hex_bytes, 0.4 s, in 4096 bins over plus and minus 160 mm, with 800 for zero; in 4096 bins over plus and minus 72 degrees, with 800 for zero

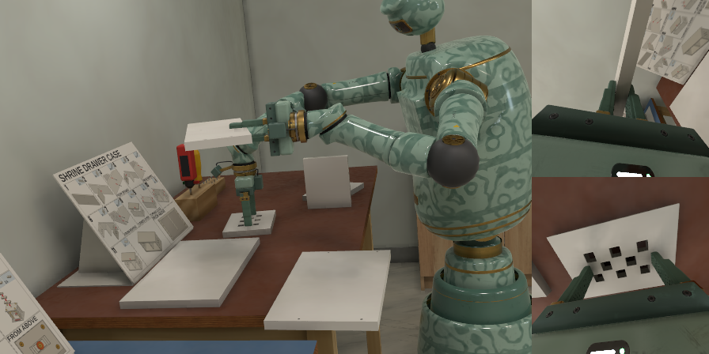R -96 468 1712, 0 100 0, 9 0 100, 100. L -85 181 1357, -99 -1 14, -1 100 -1, 17. Base. Camera 1297, -2 21 98, 99 11 0

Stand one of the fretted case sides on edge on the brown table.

6597968007FA80581917C800800800800800800FFF800800800
